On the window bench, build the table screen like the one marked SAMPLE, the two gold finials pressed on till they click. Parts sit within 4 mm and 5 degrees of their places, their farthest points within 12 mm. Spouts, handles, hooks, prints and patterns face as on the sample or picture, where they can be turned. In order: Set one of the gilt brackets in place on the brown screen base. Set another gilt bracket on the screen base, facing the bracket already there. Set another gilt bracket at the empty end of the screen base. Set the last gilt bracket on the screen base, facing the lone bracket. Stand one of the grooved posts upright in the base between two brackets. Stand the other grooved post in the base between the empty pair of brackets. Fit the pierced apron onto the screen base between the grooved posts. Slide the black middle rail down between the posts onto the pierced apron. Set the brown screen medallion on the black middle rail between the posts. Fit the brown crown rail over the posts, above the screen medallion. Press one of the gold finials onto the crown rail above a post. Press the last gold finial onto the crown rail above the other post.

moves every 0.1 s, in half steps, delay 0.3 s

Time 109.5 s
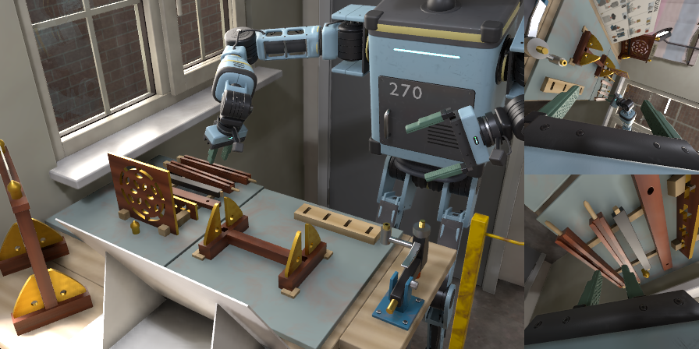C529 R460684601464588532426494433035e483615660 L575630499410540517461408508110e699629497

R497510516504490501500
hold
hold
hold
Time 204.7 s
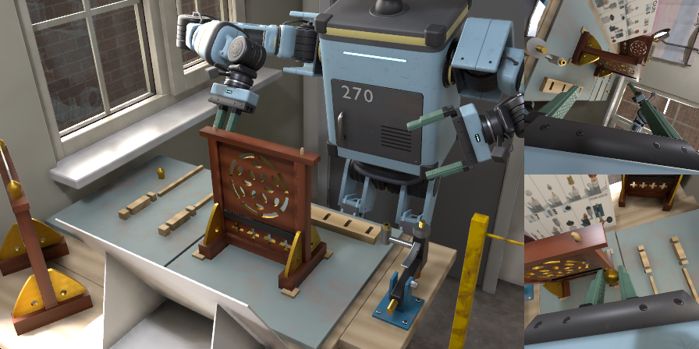C529 R475636539467583455418499557023e450594629 L576630499410539516461408508110e698614517

R568448441500492500500e539458428
R567456433500492500500
R566464426498492499500
R566474422498492499500
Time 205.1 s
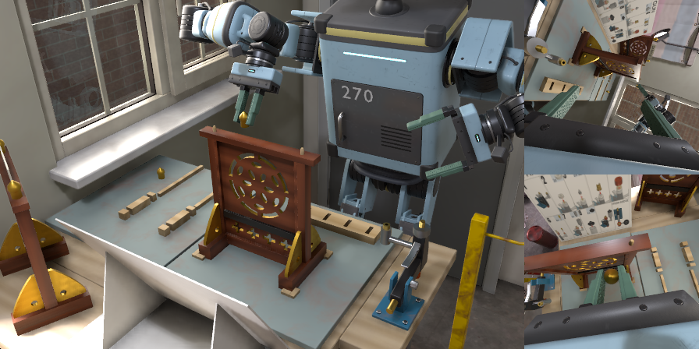C529 R489623528470584454415499552023e457585613 L576629499410539516461408508110e698614517

R564480413498490499500
R563488409496490499500
R562492408496490499500
R557494417496492501500
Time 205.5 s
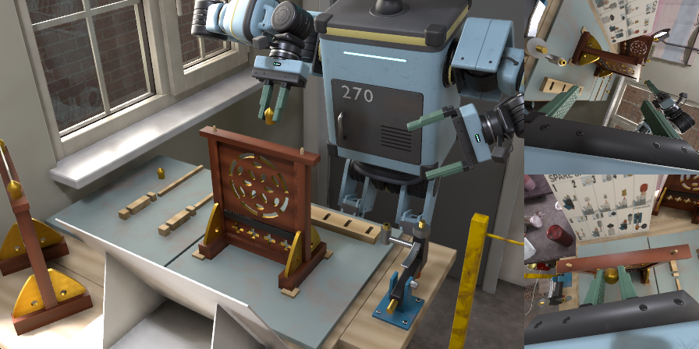C529 R504616511474584452412499547023e469581596 L576629499410539516461408508110e698614517

R538510445498494501500
R516526476
R502522494
R498508499
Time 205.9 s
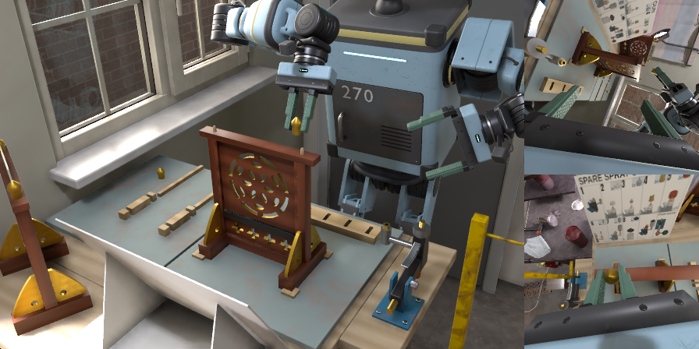C529 R516616494476583449409500541023e482582582 L576629498409539516461408508110e698614517

hold
hold
R500508500
R499518502e498500501
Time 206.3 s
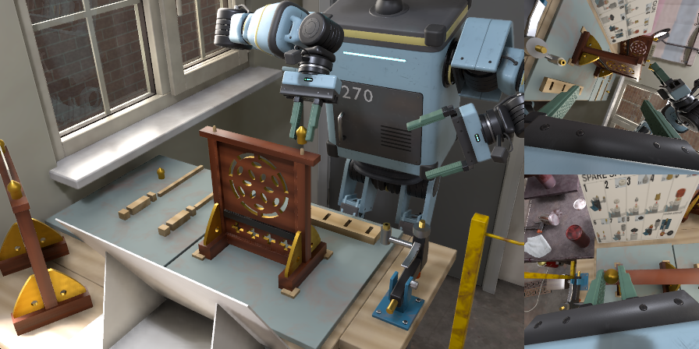C529 R516619493477582448409500541023e482583582 L576629499409539516461408508110e698614517

R499522502
R500518500
R500514500
R500510500
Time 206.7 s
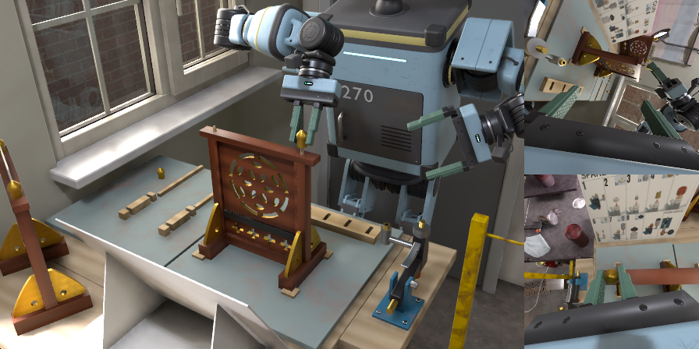C529 R516622493477583449409500541023e481583582 L576630499410539516461408508110e698614517

R500506500
hold
hold
hold
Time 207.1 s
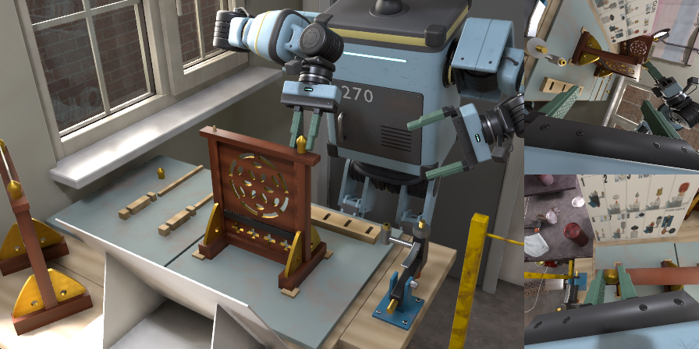C529 R516624493477583449409500541023e481585582 L576629499409539516461408508110e698614517

R500504500
R501510498
R499516498
R501520498502500499500
R499524498
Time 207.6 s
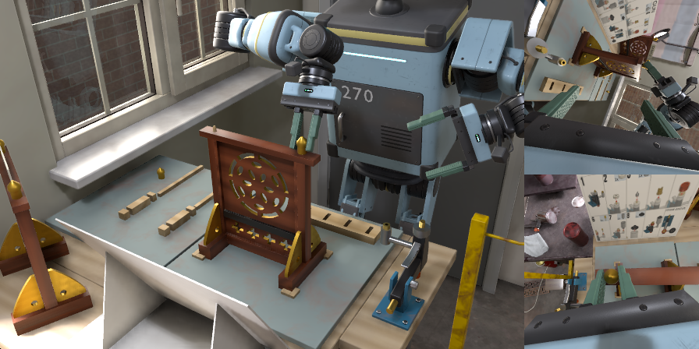C529 R516625493477582448409500541023e481585581 L576629499409539516461408508110e698614517

R499528498
hold
hold
hold
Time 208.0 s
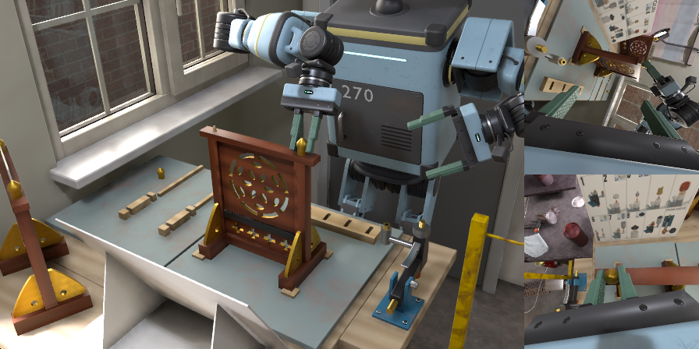C529 R516625493476582448409500541023e481585581 L576629499409539516461408508110e698614517

hold
R499522498
R499516498
R499510498502500499500
R500506500
R500504500
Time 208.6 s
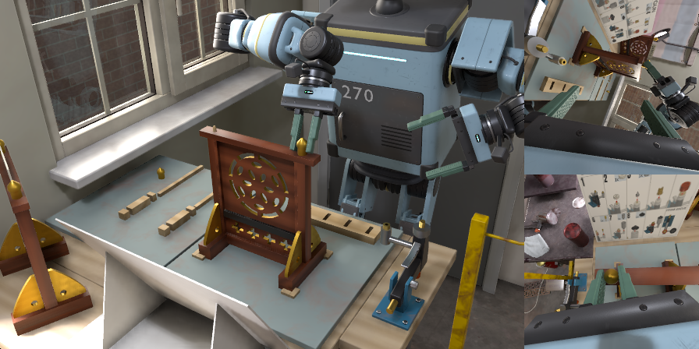C529 R516625493477582448409500541023e480586581 L576630499410539516461408508110e698614517

hold
hold
hold
R500504500502500501521
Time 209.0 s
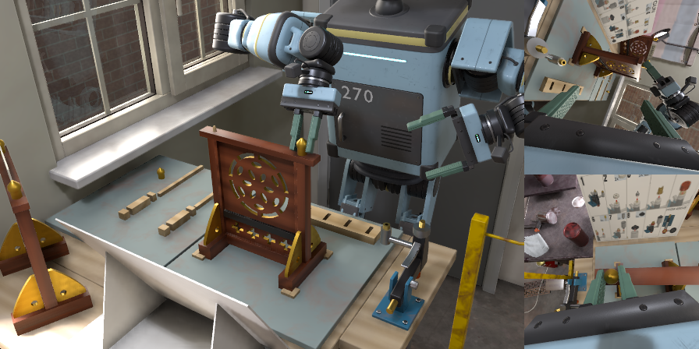C529 R516625493477582448409500541023e480585582 L576629499409539516461408508110e698614517

hold
hold
hold
hold
hold
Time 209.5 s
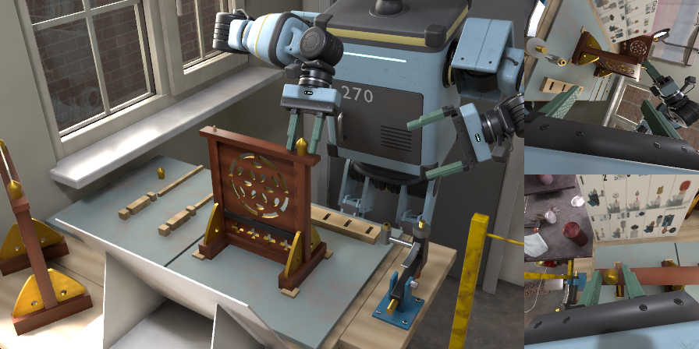C529 R516626493477583449409500541044e481585581 L576629499409539516461408508110e698614517

hold
hold
R500504500
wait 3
R500492500
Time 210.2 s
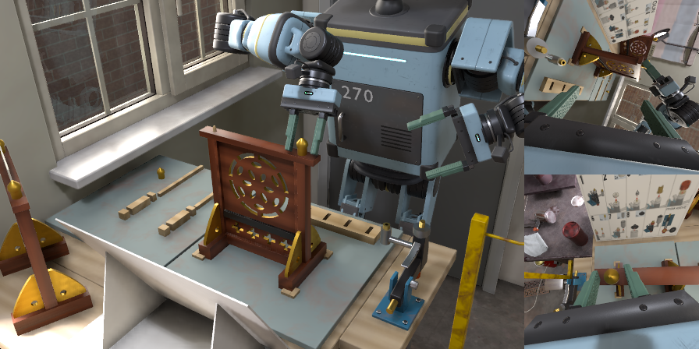C529 R516626493477583449409500541044e481586581 L576629499409539516461408508110e698614517

R501482502
R504464507498500499500
R502450515497502497500
R489446528490510491500
R475452540482518484500
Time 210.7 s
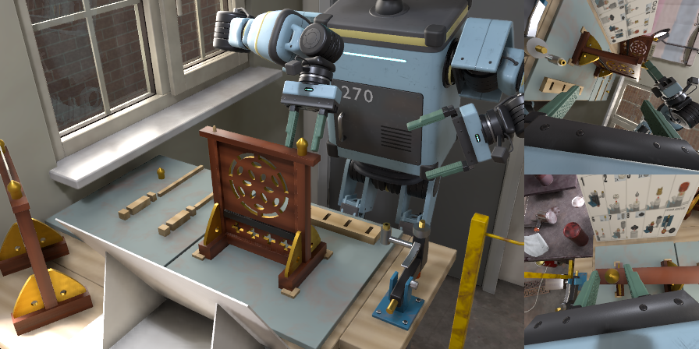C529 R516622494477582448409500541044e481584582 L576629499409539516461408508110e698614517

R455462557472530475500
R441470570466538469500
R433484576468540469500e428514593
R431500575475538473500
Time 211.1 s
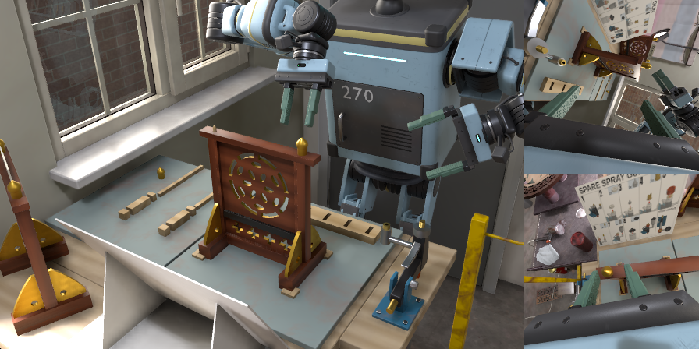C529 R511611502479578441416517552044e472581592 L576629499409539516462408508110e698614517

R434520574488534484500
R434538572500532492500
R434552572509530497500
R434562574516526501500e478516550
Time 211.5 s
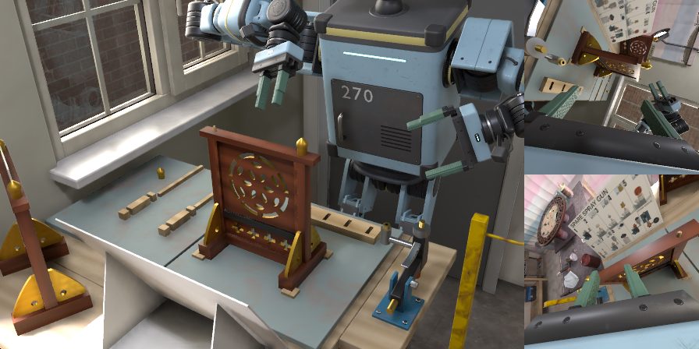C529 R497611519474570433439542567044e458585611 L576629499409539516461408508110e698614517

R434566574520526504500
R434564574522526505500
R436564572522526505500
R436566572522526505500
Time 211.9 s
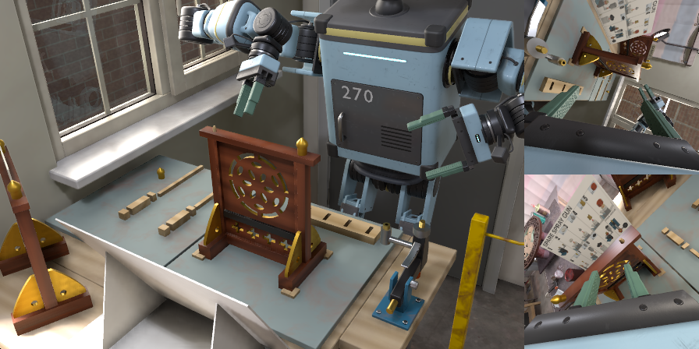C529 R482623535462576447455535582044e453590622 L576630499409539516461408508110e698614517

R435566574520526504500e488522545
R435564576520524504500e490522547
R435562574518526503500e490526545
R438566573518526503500e491532543
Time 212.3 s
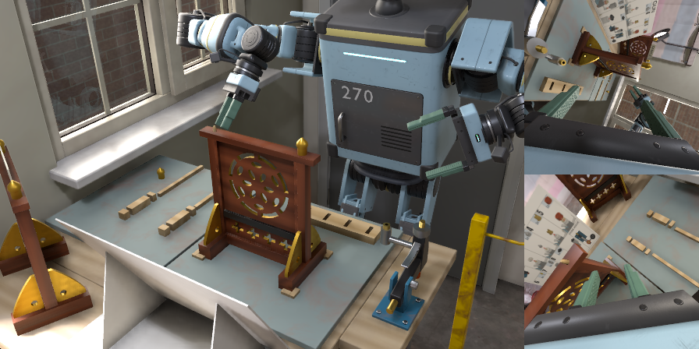C529 R468638551451581467471520594044e450596632 L576629499409539516461408508110e698614517

R438562573516526503500e494528546
R440564574514526502500e498526547
R440564574510528501500
R440564572508528500500
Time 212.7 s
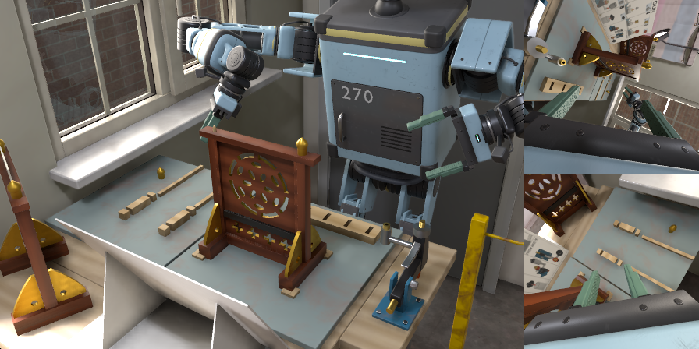C529 R454651568445582488489507599044e448602642 L576629499409539516461408508110e698614517

R440566572506528500500
R440564572504528501500
R442564572502528501500
R445564571502528501500
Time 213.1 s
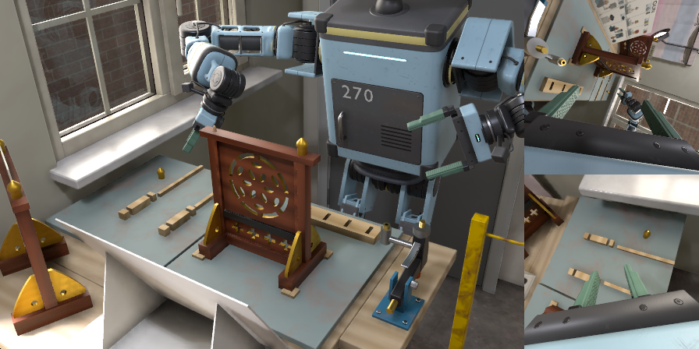C529 R441665583444583505510501599044e448608653 L576630499409539516461408508110e698614517

R443564570500528500500
R444564569500528500500
R447560565500526500500e507508525
R453554557499522502500e505506518
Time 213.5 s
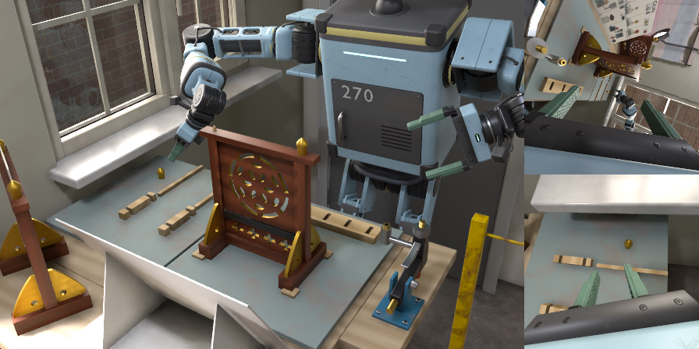C529 R428680599446582518531500595044e450613663 L576629499409539516461408508110e698614517

R467538540499516502500e503504511
R482524526500510500500
R491508510
R499502504500502500500
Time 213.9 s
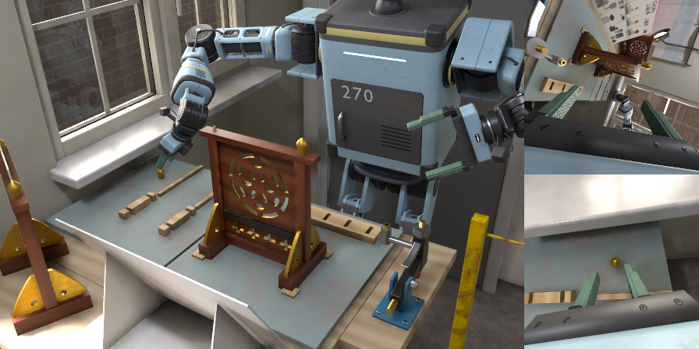C529 R419691611450582527547500588044e451615667 L576630499410539516461408508110e698614517

hold
hold
hold
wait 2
R501498498
